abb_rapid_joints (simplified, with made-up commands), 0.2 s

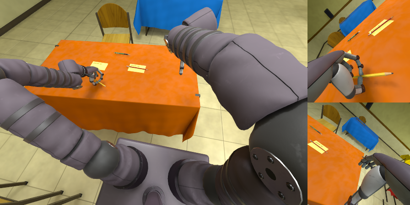R joints -95 30 -69 113 -13 33 37, 532 -27 277, 0 0 -100, 100 0 0, 114, tips 15 -24 137, 21 109 141, 4 109 141, -13 110 136, -28 111 118. L joints 65 21 27 121 -107 -3 58, 519 493 29, 0 0 -100, -100 0 0, 0, tips 16 -31 122, 24 -44 122, 7 -38 66, -9 -37 57, -23 -35 53. Torso joints 417. Camera 39 15 696, 51 10 -86, 19 -98 0
T_ROB_R: MoveAbsJ [-95.3,29.7,-69.4,112.7,-13.0,33.0,37.3], v10, fine, tool0;
T_ROB_R: g_MoveTo 114.2;
T_ROB_R: Set_thumb [15.1,-24.4,137.4];
T_ROB_R: Set_index [21.0,109.2,140.6];
T_ROB_R: Set_middle [3.9,109.5,140.5];
T_ROB_R: Set_ring [-12.5,110.0,135.9];
T_ROB_R: Set_little [-28.1,111.1,118.1];
T_ROB_L: MoveAbsJ [65.0,20.8,27.0,120.8,-106.5,-3.1,57.8], v10, fine, tool0;
T_ROB_L: g_MoveTo 0.0;
T_ROB_L: Set_thumb [16.4,-30.6,122.0];
T_ROB_L: Set_index [24.5,-44.4,122.4];
T_ROB_L: Set_middle [7.1,-37.6,66.0];
T_ROB_L: Set_ring [-8.9,-36.7,57.2];
T_ROB_L: Set_little [-22.5,-35.2,52.5];
Set_torso [417.1];

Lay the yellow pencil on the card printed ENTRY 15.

T_ROB_R: MoveAbsJ [-95.2,29.7,-69.3,112.7,-13.0,33.0,37.3], v10, fine, tool0;
T_ROB_L: MoveAbsJ [46.0,22.8,4.9,112.1,-117.9,-11.0,72.9], v500, fine, tool0;
T_ROB_L: Set_thumb [17.5,-38.8,118.5];
T_ROB_L: Set_index [19.5,-36.4,117.4];
T_ROB_L: Set_middle [7.1,-37.7,66.3];
T_ROB_L: Set_ring [-8.9,-36.7,57.1];
T_ROB_L: Set_little [-22.5,-34.9,53.1];
